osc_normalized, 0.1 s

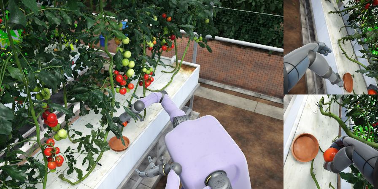R 489 -449 180, 2 -47 -88, 99 15 -6, 31, tips 17 17 105, 26 64 107, 7 64 107. L 460 -45 191, 30 -94 -16, -78 -34 52, 83, tips 17 11 104, 26 -92 107, 7 -92 107. Camera 752 1021 1412, -21 -80 -56, -96 26 -1

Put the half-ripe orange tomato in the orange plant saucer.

[0.058, 0.008, -0.130, -0.036, -0.026, 0.067, 0.60, 0.000, 0.000, 0.000, 0.000, 0.000, 0.000, 0.000, 0.000, 0.000, 0.000, 0.000, 0.000, 0.000, 0.000, 0.000, -1.00, 0.000, 0.000, 0.000, 0.000, 0.000, 0.000, 0.000, 0.000, 0.000]
